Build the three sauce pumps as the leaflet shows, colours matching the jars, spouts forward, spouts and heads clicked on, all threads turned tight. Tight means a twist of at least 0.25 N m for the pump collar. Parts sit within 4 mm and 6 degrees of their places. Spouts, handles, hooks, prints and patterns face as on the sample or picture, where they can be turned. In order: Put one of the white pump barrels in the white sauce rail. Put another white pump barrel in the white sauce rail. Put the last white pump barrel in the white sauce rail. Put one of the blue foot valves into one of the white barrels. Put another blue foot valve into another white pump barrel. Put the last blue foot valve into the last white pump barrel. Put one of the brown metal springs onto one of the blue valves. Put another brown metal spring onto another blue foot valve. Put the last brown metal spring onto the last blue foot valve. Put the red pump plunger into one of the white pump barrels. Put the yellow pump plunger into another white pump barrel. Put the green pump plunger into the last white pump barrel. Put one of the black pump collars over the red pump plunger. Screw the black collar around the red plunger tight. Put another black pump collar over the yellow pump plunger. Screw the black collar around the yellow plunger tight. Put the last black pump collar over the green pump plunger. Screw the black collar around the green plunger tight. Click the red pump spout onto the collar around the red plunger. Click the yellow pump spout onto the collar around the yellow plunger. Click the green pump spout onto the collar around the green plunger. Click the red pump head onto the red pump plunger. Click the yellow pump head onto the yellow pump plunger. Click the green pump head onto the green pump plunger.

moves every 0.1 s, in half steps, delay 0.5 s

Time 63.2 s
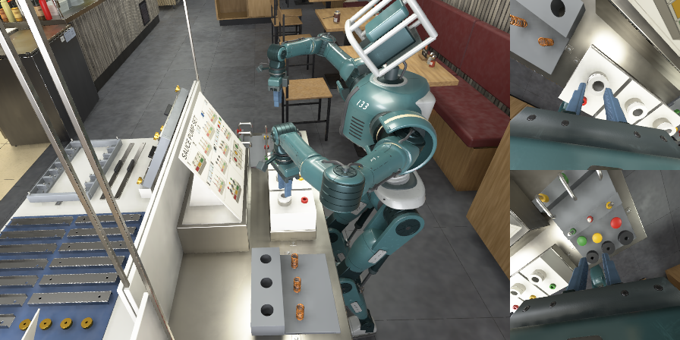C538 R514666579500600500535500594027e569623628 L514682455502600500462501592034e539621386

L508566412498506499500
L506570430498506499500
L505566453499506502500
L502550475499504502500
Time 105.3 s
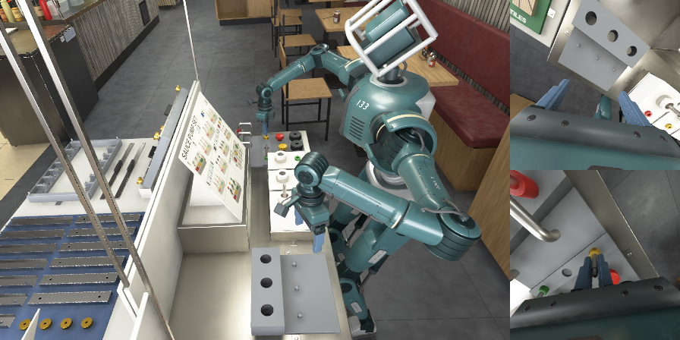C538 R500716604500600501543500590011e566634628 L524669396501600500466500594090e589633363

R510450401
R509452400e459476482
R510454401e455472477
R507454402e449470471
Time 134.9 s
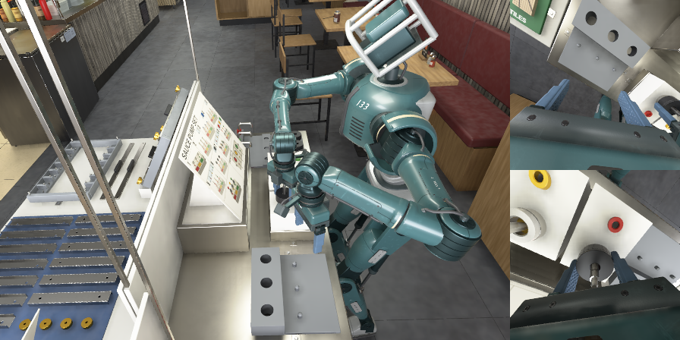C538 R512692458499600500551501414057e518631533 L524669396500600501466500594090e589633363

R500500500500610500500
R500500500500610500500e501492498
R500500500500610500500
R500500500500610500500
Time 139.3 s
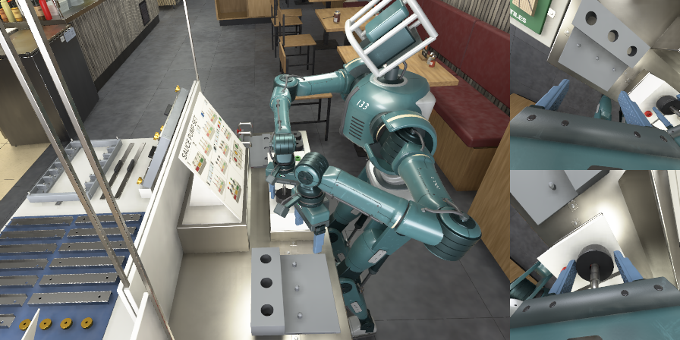C538 R511693458499600500402499521067e519628532 L524669396501600500466500594090e589633363

R500500500500390500500
R500500500500390500500
R500500500500390500500
R500500500500392500500e500502500
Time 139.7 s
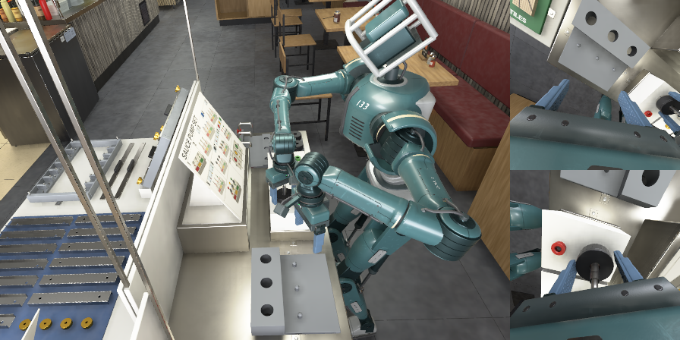C538 R511693458499600500418499443067e519629532 L524669396501600501466500594090e589633363

R500500500498390499500
R500500500498390499500
R500500500499390502500e499500497
R500500500499394502500
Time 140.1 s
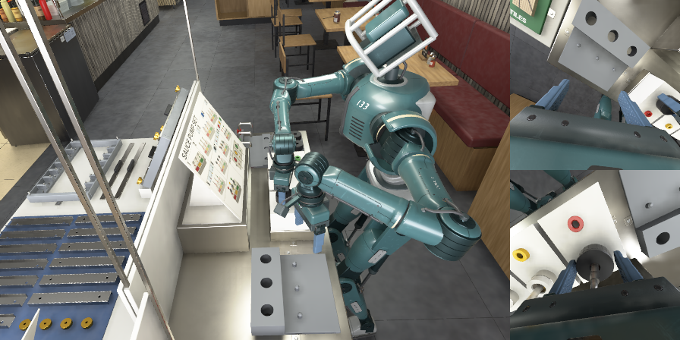C538 R511693458499600501495501400067e518631532 L524669396500600500466500594090e589633363

R500500500500412500500
R500500500500434500500
R498500499500464500500
R500500500
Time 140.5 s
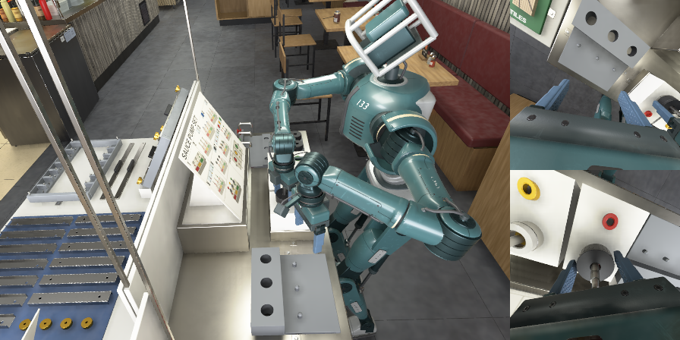C538 R511693458499600500562501422067e518632533 L524669396501600500466500594090e589633363

R500500500500498500500
R500500500500500500460
R500500500500500500460
R500500500500500500460
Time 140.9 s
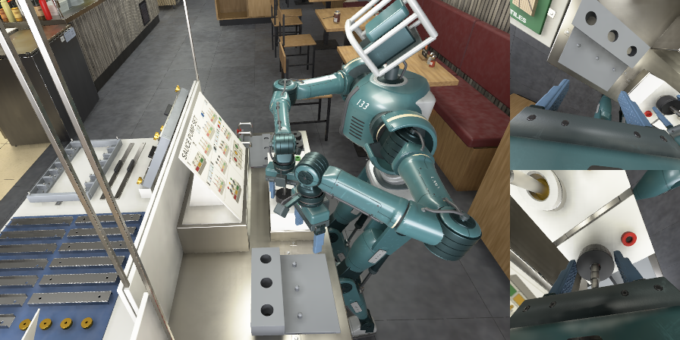C538 R511693458499600500596501471067e518633533 L524669396501600501466500594090e589633363

R499500502500500500460
R499500502500502500490
R499500502500502500490
R499500502500500500490
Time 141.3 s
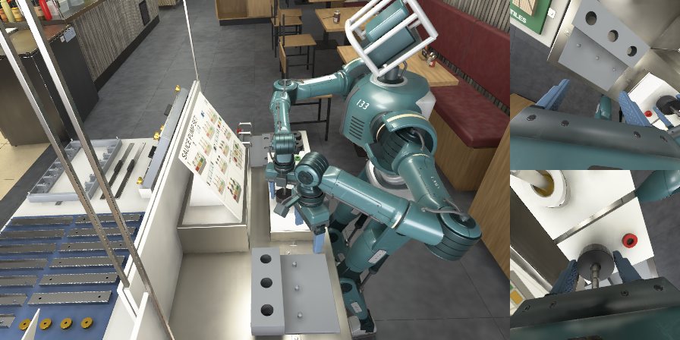C538 R512693458499600500596501472059e518633533 L524669396501600501466500594090e589633363

hold
hold
hold
hold
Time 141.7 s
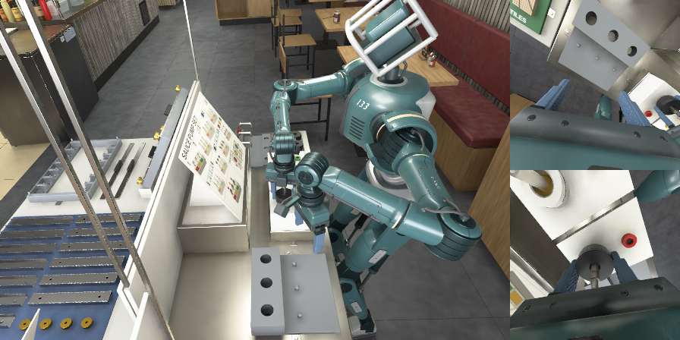C538 R512693458499600500596501471058e518633533 L524669396501600501466500594090e589633363

R499500502500524500500e500494500
R499500502500554500500
R499500502500580500500
R499500502500600500500e500494500
R499500502500610500500
R500500500500610500500
R500500500500612500500e501494496
R500500500500610500500
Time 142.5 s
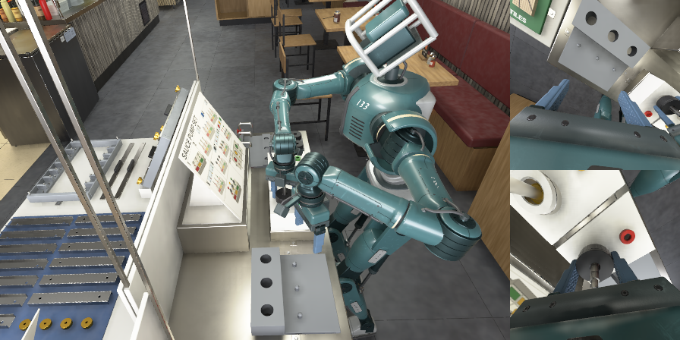C538 R512693458499600500585501448058e518632533 L524669396501600501466500594090e589633363

R500500500501610498500
R500500500501610498500e501492498
R500500500501610498500
R500500500501610498500
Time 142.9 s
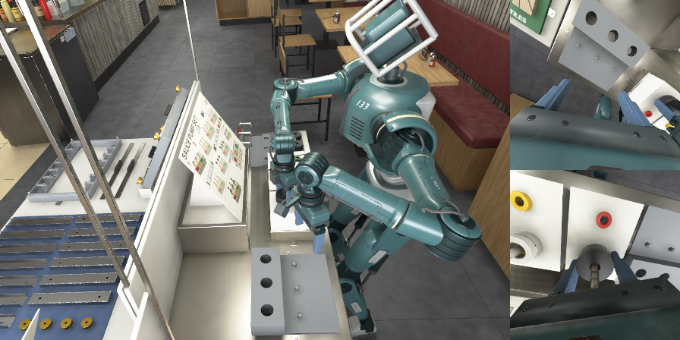C538 R511693458499600500532500405058e518632533 L524669396501600501466500594090e589633363

R500500500501610498500
R500500500501610498500e501494498
R500500500501610498500
R500500500501612498500
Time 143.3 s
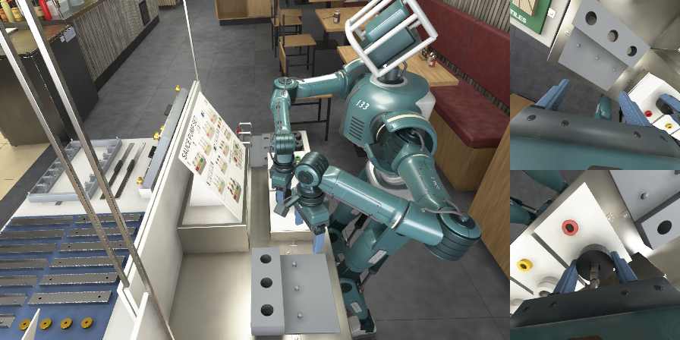C538 R511693458499600500452499412058e518630533 L524669396500600500466500594090e589633363

R498500499501610498500e502492497
R498500499501610498500
R498500499500610500500
R498500499498610499500e500494500
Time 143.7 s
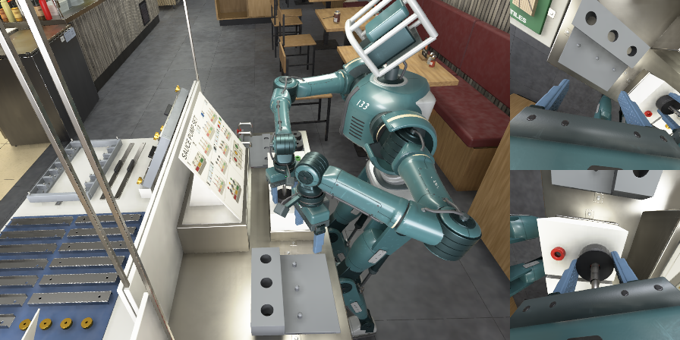C538 R512693458498600500403499475058e518629533 L524669396501600500466500594090e589633363

R498500499498610499500
R498500499500612500500e502488497
R498500499500610500500
R498500499500608500500
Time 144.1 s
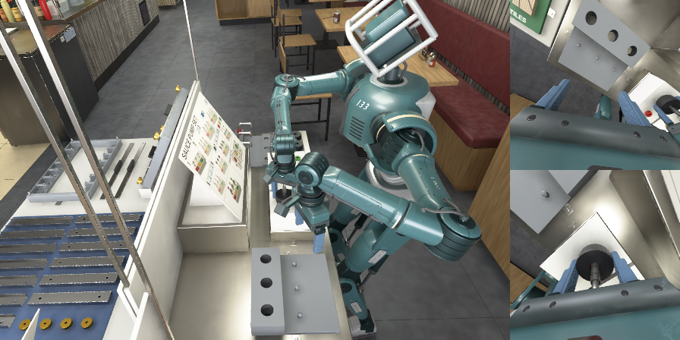C538 R512694458498600500422499562058e519628532 L524669396500600500466500594090e589634363

R497500501500588500500
R497500501500566500500e502490501
R499500502500538500500
R500500500
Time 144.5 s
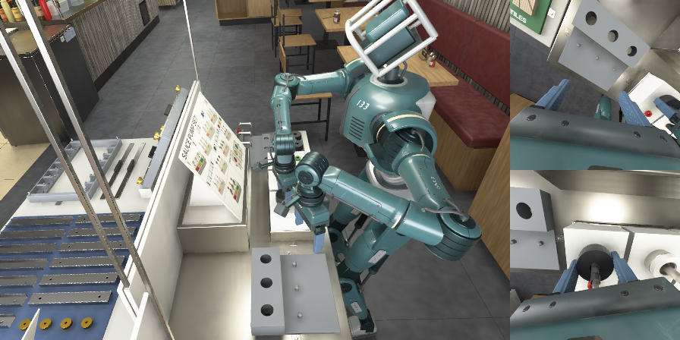C538 R512694458499600500482499598058e519626532 L524669396500600500466500594090e589633363

R500500500500508500500
hold
R500500500500504500516
hold
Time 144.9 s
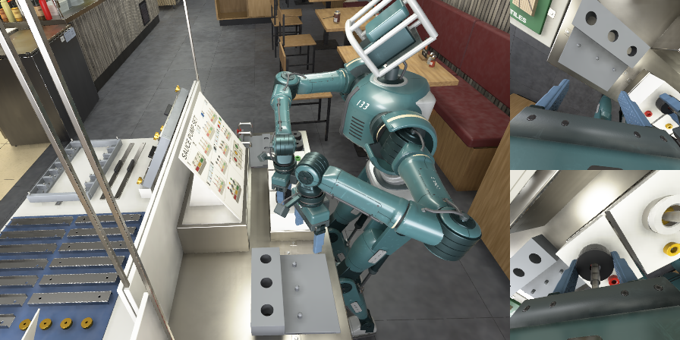C538 R511694458499600500544500590058e519625531 L524669396501600501466500594090e589633363

hold
hold
R500498500500502500500
R500484500
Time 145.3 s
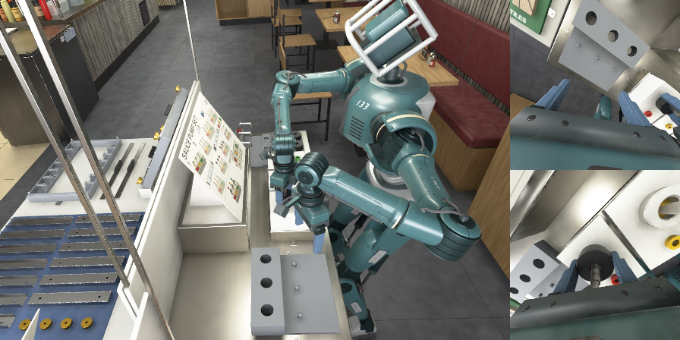C538 R511694458499600500550500587057e519625532 L524669396501600501466500594090e589633363

R500466500
R500438500
R501416503
R504414519e505450522
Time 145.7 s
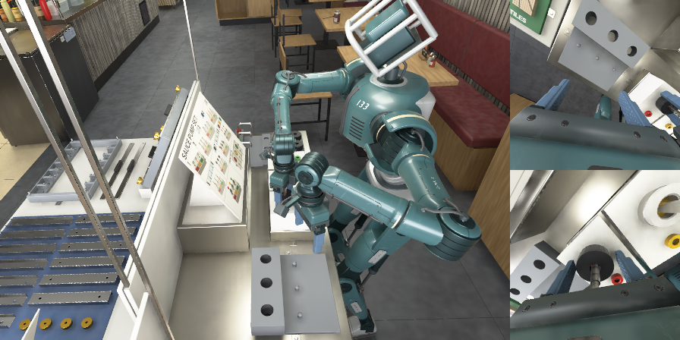C538 R511694458499600500551500586073e519625532 L524669396501600501466500594090e589633363

R507428540
R514454569
R519480591
R521496603
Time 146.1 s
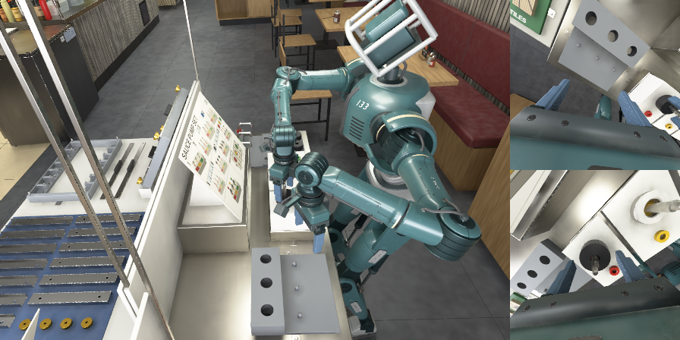C538 R511681458499600500552501586073e520619533 L524669396501600501466500594090e589633363

R521500605e504488603
R521500605
R521500605503502499500
R523502604
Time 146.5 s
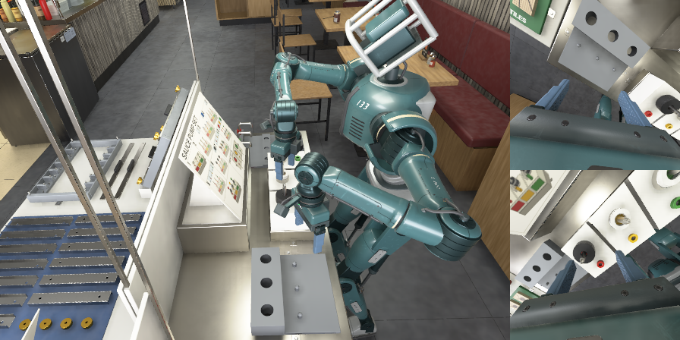C538 R514670469499600500552501586073e519612542 L524669396501600501466500594090e589633363

R523502604
R521504605
R521506605e548508601
R521512603501502498500e556512600
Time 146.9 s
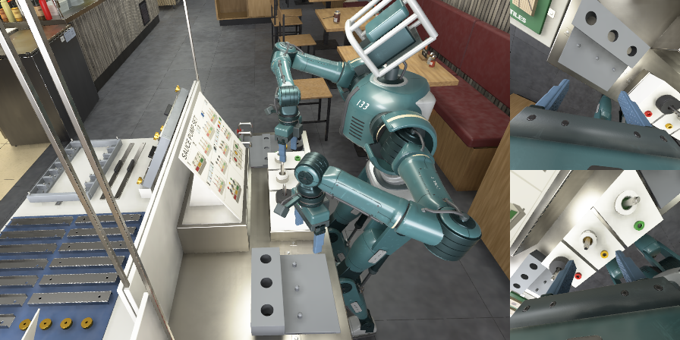C538 R518670492499600500552501586073e519610564 L524669396501600501466500594090e589633363

R522520601
R522530601
R520536597
R519544594
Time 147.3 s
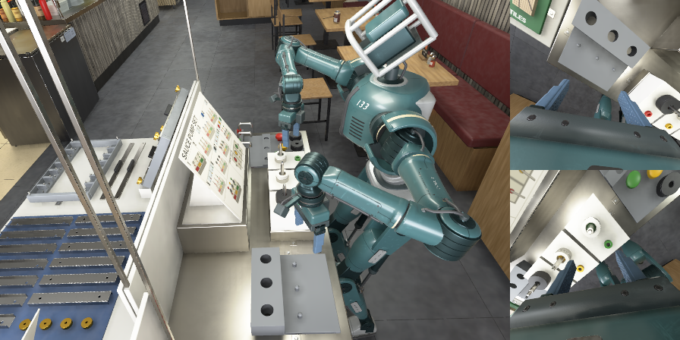C538 R522670515499600500552501585073e525611587 L524669396501600501466500594090e589633363

R520550590
R517556586500502500500
R517560583
R517560583
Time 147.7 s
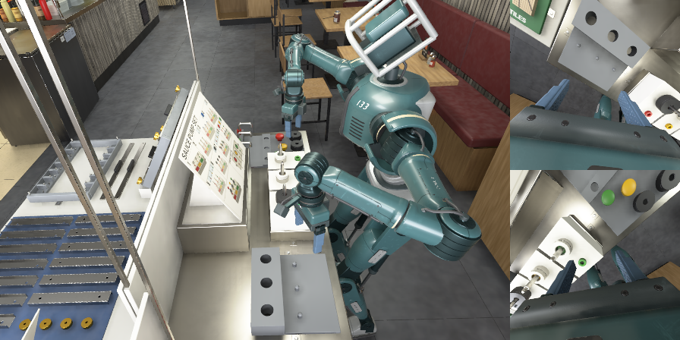C538 R527675537499600500553500585073e539616608 L524669396501600501466500594090e589633363

R517560583
R516564580
R515566575502502501500
R512564561
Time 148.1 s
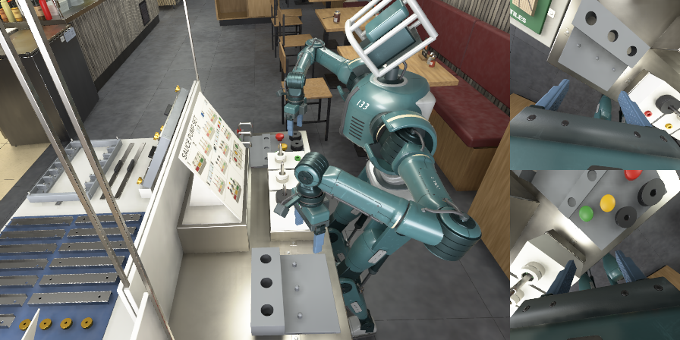C538 R530687556499600500554500584073e557626624 L524669396500600501466500594090e589633363

R508558542
R503544521
R502528508
R499514502
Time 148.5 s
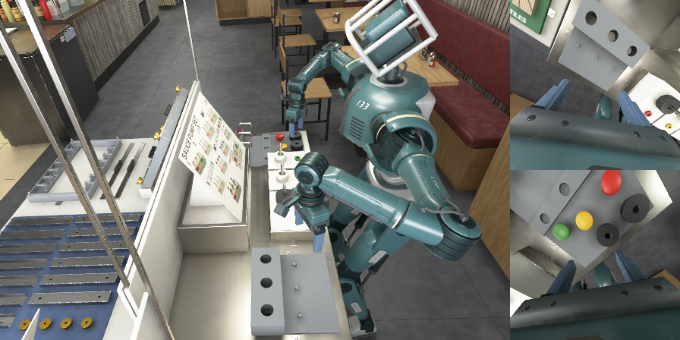C538 R534701574500600500554500584073e579634632 L524669396500600501466500594090e589633363

hold
hold
hold
hold
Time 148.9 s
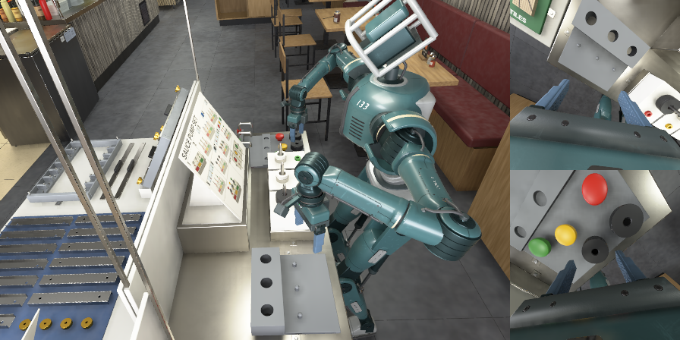C538 R535712582499600501554500584073e587636633 L524669396501600501466500594090e589633363

R500512500
R501528498
R503538499
R500542500
R500538500
R501530498
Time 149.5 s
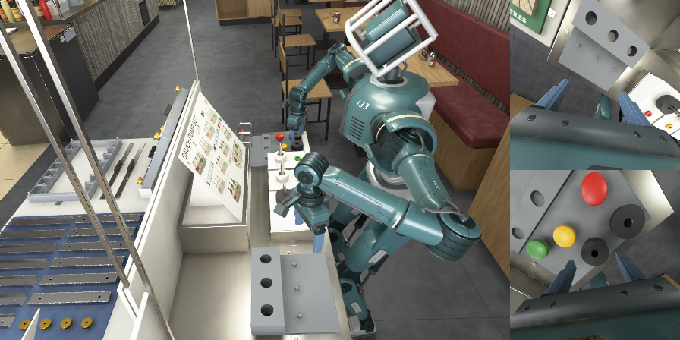C538 R535713583499600501554500584073e587636633 L524669396501600500466500594090e589633363

R500518500
R500510500
R500504500
hold
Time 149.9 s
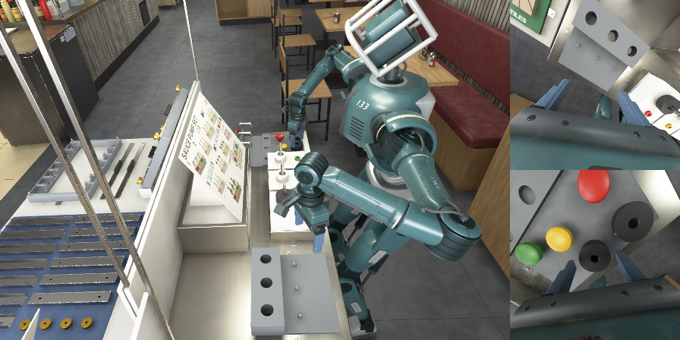C538 R535722583499600501554499584073e583637632 L524669396501600500466500594090e589633363

R500500500
R500500500498500499460
R500500500498500499460
R500500500500500500460
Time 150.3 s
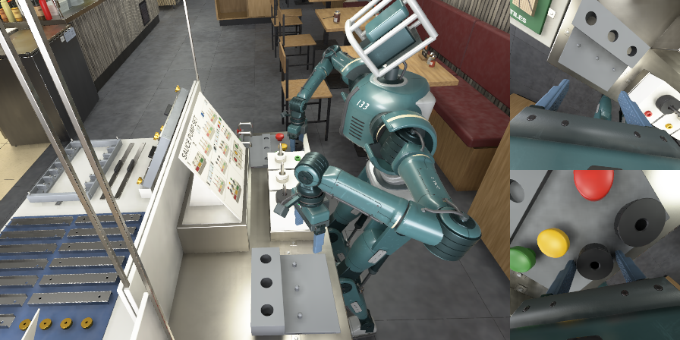C538 R536725582499600501554499584073e582638632 L524669396501600500466500594090e589633363

R500500500500500500460
R500500500500500500490
R500500500500500500490
R500496500500500500490
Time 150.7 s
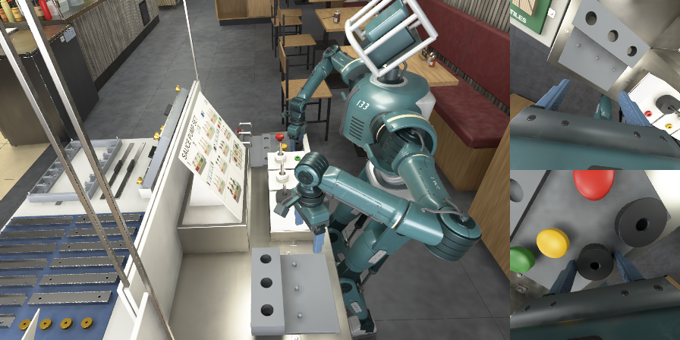C538 R536725582500600501554500584064e582638632 L524669396501600501466500594090e589633363

R500482500
R498464499
R497442491
R497428483
R495436478500496500500
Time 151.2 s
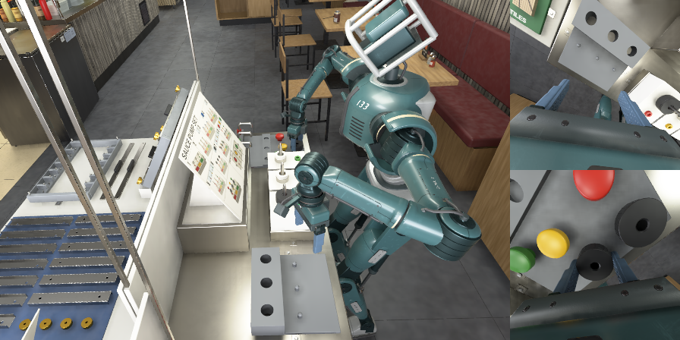C538 R536725582499600501554500584057e582638632 L524669396501600501466500594090e589633363

R493452474501490498500
R490458467501480498500e462488496
R487454455500468500500e449482493 Le503496499
R485448440500464500500e432480486
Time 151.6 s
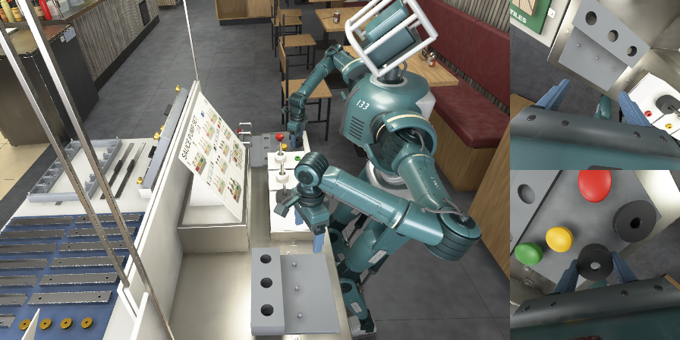C538 R535718582499600500554500584057e584637632 L524669396501600500466500594090e589633363

R482438426500462500500e415474477
R478434421500462500500e407462470
R478436421500462500500e407462460
R478436421500462500500e411460453
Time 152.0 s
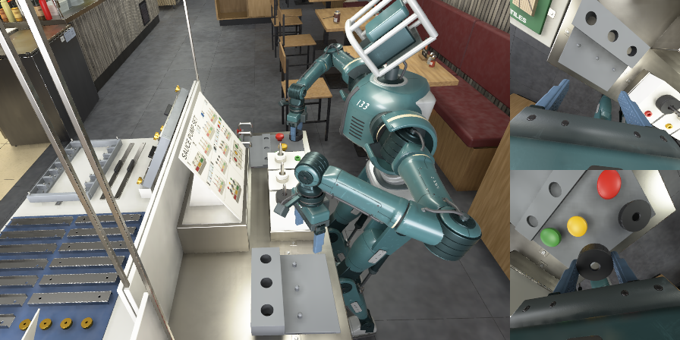C538 R534706576500600501547499588057e581635632 L524669396501600500466500594090e589633363

R478436421498460499500e417460445
R479442424498462499500e426462441
R480448422500462500500e430462439
R481458427500464500500e440468441
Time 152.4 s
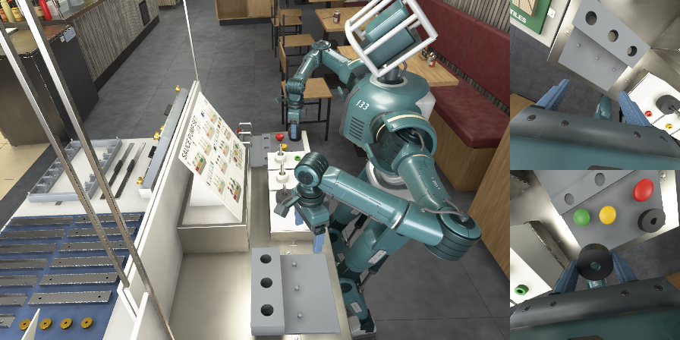C538 R530693561499600501521499598057e563629627 L524669396501600500466500594090e589634363

R480468432498468499500e451472444
R477474422498468499500e447478431
R474474409499464502500
R474482399499464502500
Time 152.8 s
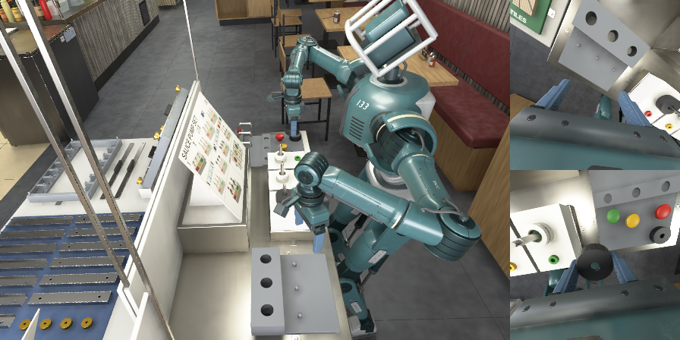C538 R526679543500600501492499600057e545620615 L524669396500600500466500594090e589633363

R473490396499462502500
R473498400500462500500
R473502407498464499500e468500411
R480502429497470501500
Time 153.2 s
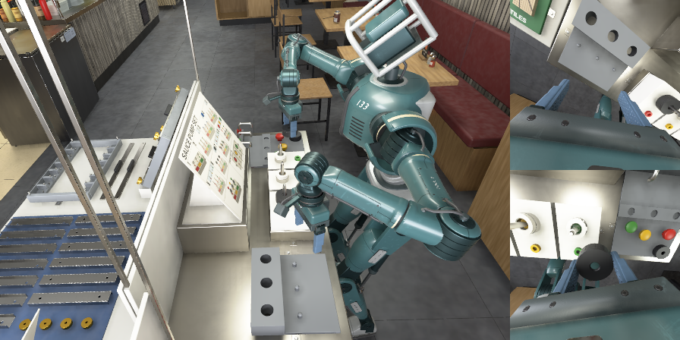C538 R521671527500600501467499594057e533614601 L524669396501600500466500594090e589633363

R485504450499474502500
R489508462499480502500
R490512467500486500500
R494516477500490500500
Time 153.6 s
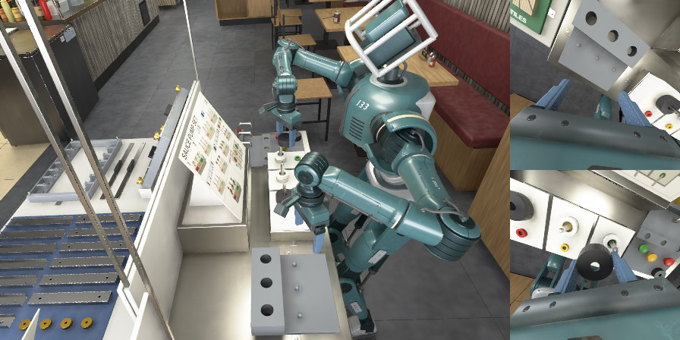C538 R516668505499600501441499581057e522612579 L524669396501600500466500594090e589633363

R494518487500492500500
R496512495
hold
hold
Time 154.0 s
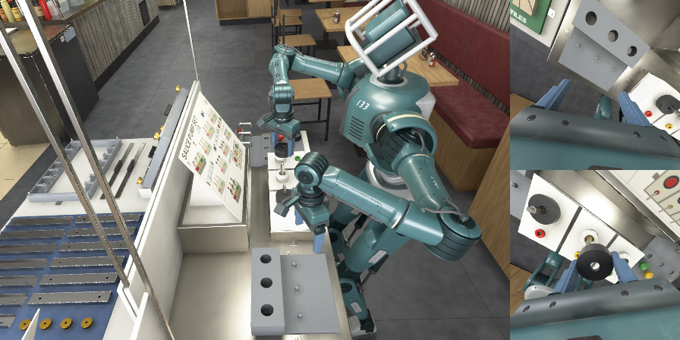C538 R513669492499600501426499568057e519613566 L524669396500600500466500594090e589633363

hold
R500500500
hold
hold
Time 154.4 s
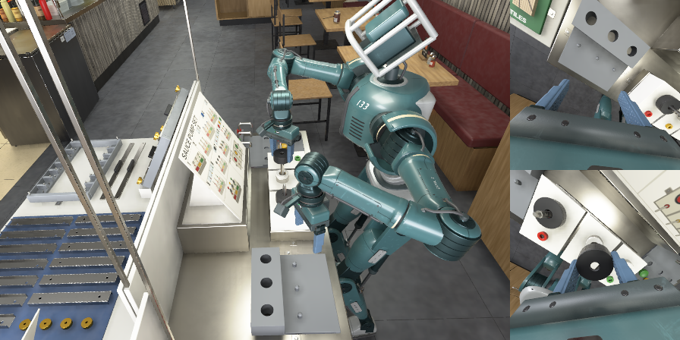C538 R512673488499600501422499563057e518615563 L524669396501600500466500594090e589633363

R502514501
R502526501
R500534500
R501534498
R503536499
R500538500
R500544500497500501500
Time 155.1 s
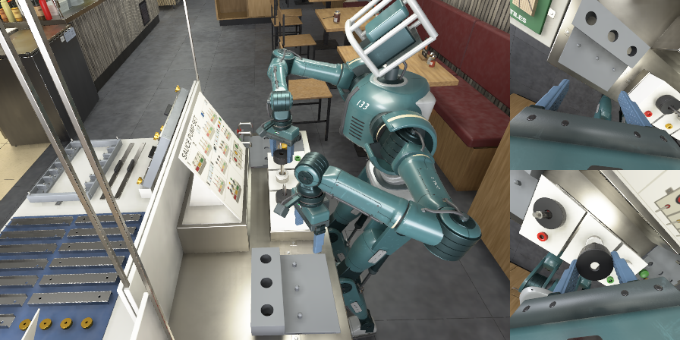C538 R512675488499600501422499563057e517617563 L524669396501600501466500594090e589633363

R500546500e497518501
R500536500
R500522500
R500510500
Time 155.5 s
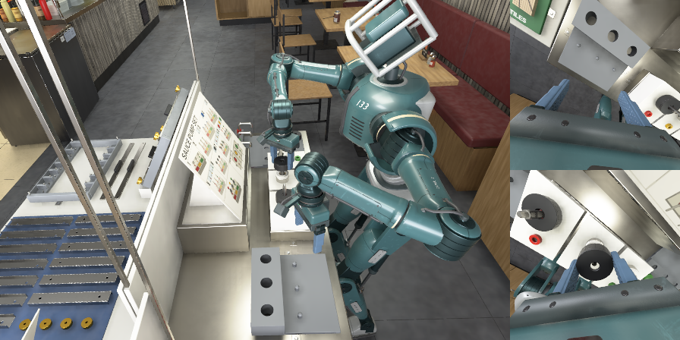C538 R512682488499600501423499563057e516621562 L524669396501600501466500594090e589633363

hold
hold
R500504500500522500500
R500504500500546500500
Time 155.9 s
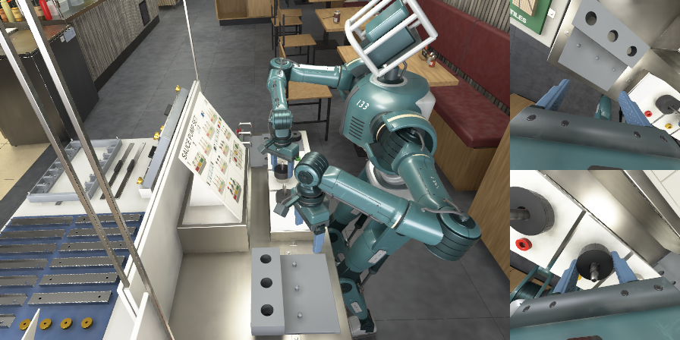C538 R512691488499600500422500563057e516624562 L524669396500600500466500594090e589633363

R500506500500570500500
R500506500500586500500e501494496
R499506502501596498500
R499506502501596498500
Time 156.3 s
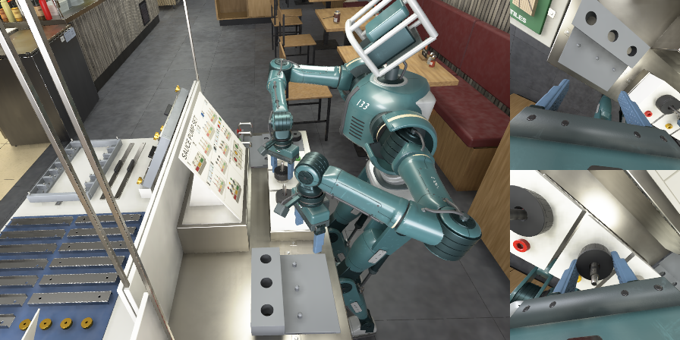C538 R512691488499600500424499565057e516624562 L524669396500600500466500594090e589633363

R499506502500596500500
R499506502500596500500e501490498
R499506502501598498500
R499506502501598498500
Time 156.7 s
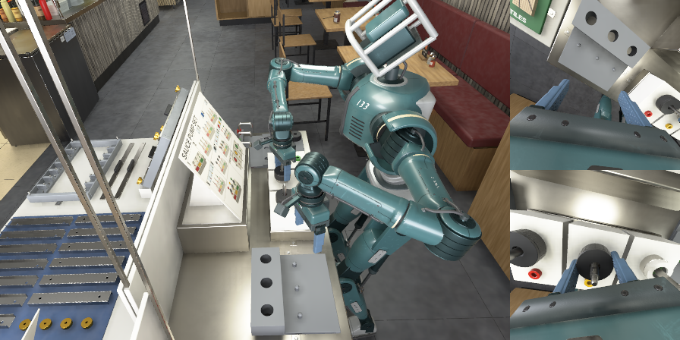C538 R512691488499600500468500595057e516624562 L524669396501600500466500594090e589633363

R499506502500598500500
R499506502500594500500e502488497
R501506503501580498500
R501506503501560498510
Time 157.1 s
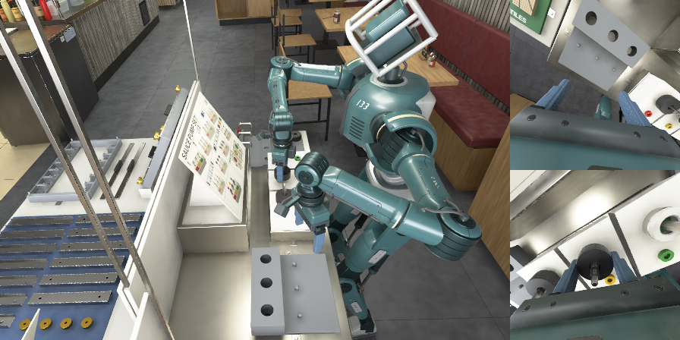C538 R512691488499600500538501593057e516622562 L524669396500600501466500594090e589633363

R501506503500534500500
hold
R500498500
R498498499500496500500
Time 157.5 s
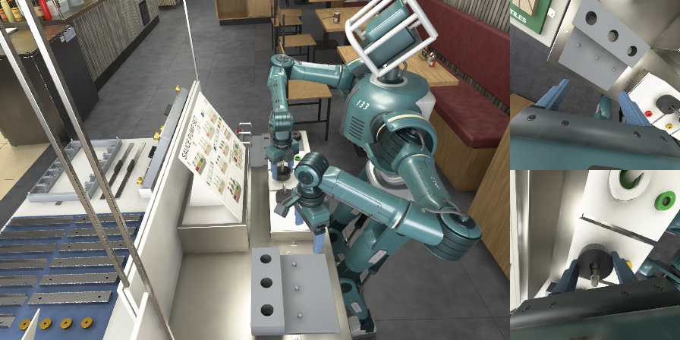C538 R512691488499600500588501547057e516620561 L524669396501600501466500594090e589633363

R498498499500476500500
R500500500498450499500
R502500501500422500500
R500500500500400500500e499506502
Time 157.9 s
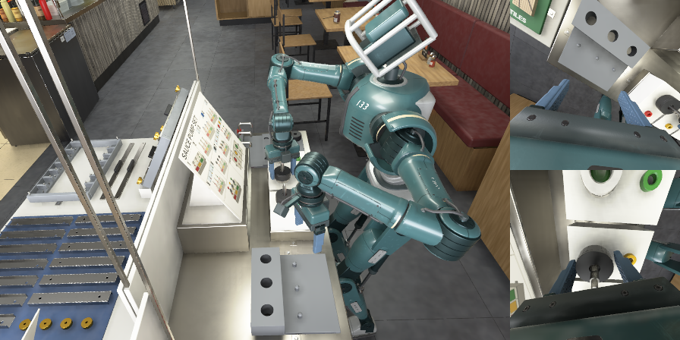C538 R512692488499600500596501528067e517620561 L524669396501600501466500594090e589633363

R500500500500392500500
R500500500500390500500
R500500500500392500500e499508502
R500500500500392500500
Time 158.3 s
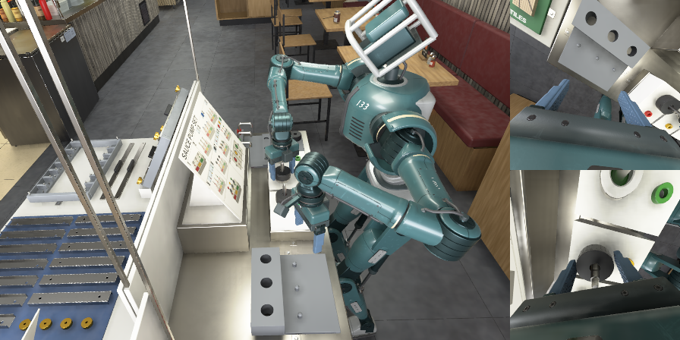C538 R512692488499600500580501560067e516621562 L524669396501600500466500594090e589633363

R500500500500390500500
R500502500500390500500e499508502
R498500499500392500500
R500500500500390500500
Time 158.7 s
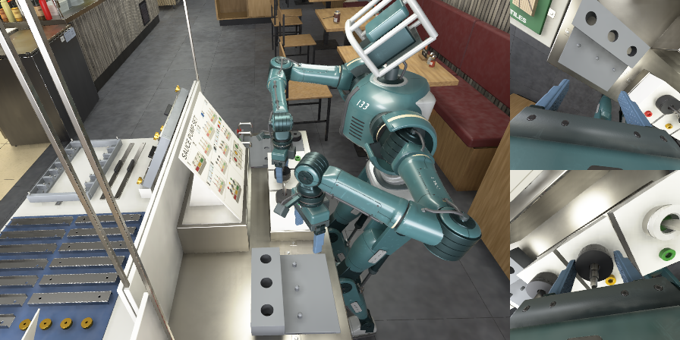C538 R512692488499600500513500599067e516623562 L524669396501600500466500594090e589633363

R500500500500390500500e500504500
R500500500500390500500
R500500500500392500500
R500500500500390500500e499504497
